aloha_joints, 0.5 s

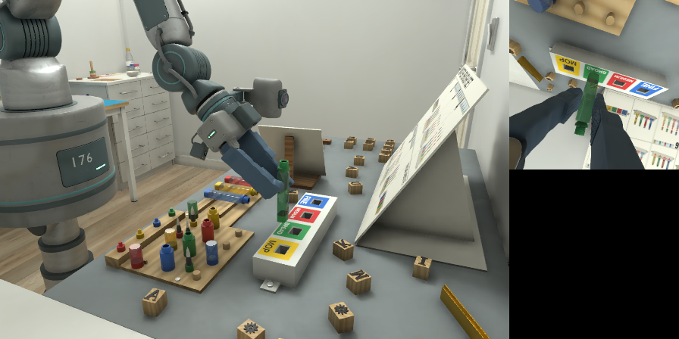R joints 10 46 109 -20 -20 11, 715 -95 110, 70 -1 -71, 1 100 -1, 21. Torso joints 250. Base. Camera 915 -613 336, -40 85 -34, 91 42 -2
[0.179, 0.803, 1.895, -0.344, -0.350, 0.195, 0.23, 0.250, 0.000, 0.000, 0.000]

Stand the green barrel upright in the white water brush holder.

[0.195, 0.841, 1.826, -0.525, -0.347, 0.361, 0.17, 0.250, 0.000, 0.000, 0.000]
